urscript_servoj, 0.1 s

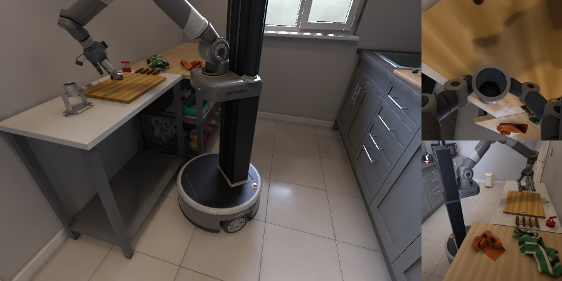R joints -10 42 -41 88 -22 89 16, 531 -239 969, -39 -21 -90, 35 -93 7, 37, tips 0 -32 176, 30 105 172, 0 28 178, -30 109 170. Torso joints 718. Base. Camera 479 989 1315, -32 -76 -56, -93 38 1
servoj([-0.1785, 0.7258, -0.7097, 1.5306, -0.3778, 1.5540, 0.2783])
rq_move(193)
set_thumb([0.000, -0.032, 0.176])
set_index([0.030, 0.105, 0.172])
set_middle([0.000, 0.028, 0.178])
set_ring([-0.030, 0.109, 0.170])
set_torso([0.718])
set_base([0.000, 0.000, 0.0000])

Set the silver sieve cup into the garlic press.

servoj([-0.1640, 0.6552, -0.6990, 1.5287, -0.2892, 1.5264, 0.3090])
rq_move(218)
set_thumb([0.000, -0.021, 0.173])
set_index([0.030, 0.108, 0.170])
set_middle([0.000, 0.011, 0.171])
set_ring([-0.030, 0.107, 0.171])
set_base([0.000, 0.000, -0.0005])
